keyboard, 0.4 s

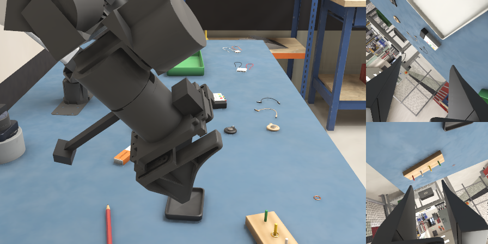R -4 278 422, 59 77 24, -5 -26 96, 44. L -61 300 1023, 77 58 -26, -15 57 81, 75. Camera 1259, 0 42 91, 100 0 0

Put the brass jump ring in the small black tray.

R> d75 f21 w26 k8 q2 j5 x4
